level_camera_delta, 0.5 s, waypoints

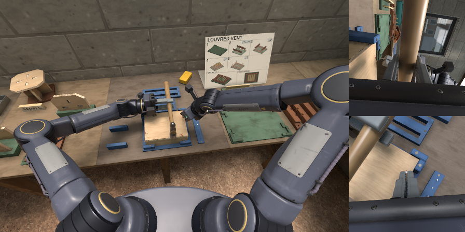R 51 592 450, -36 85 39, 73 0 68, 2. L -16 549 481, 99 0 13, 0 -100 5, 28. Base. Head 0 53. Camera 700, 0 80 60, 100 0 0

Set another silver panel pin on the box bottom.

R501508500499500499502 L500499500498500499472 B500500500
